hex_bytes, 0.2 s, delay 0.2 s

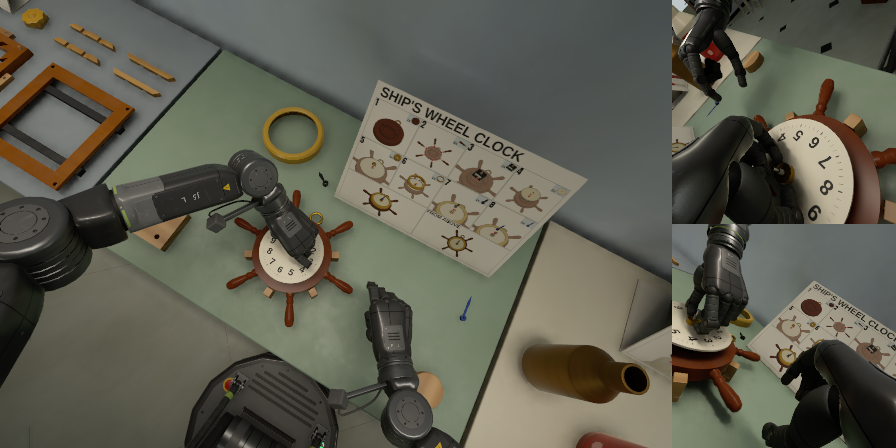R 108 692 71, -9 87 48, 2 -48 87, 30, tips 14 16 125, 15 77 125, 6 43 74, -10 40 66, -22 39 59. L -52 728 183, -1 100 0, -69 0 72, 16, tips 17 -25 107, 17 -68 108, 6 -44 74, -10 -40 66, -21 -39 59. Base. Camera 788, 6 95 32, 100 -6 0

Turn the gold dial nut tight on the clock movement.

800800800800800800B17800800800800800800800800800800800800800800800800800800800800800D63800800800800800800800800800800800800800800800800800800
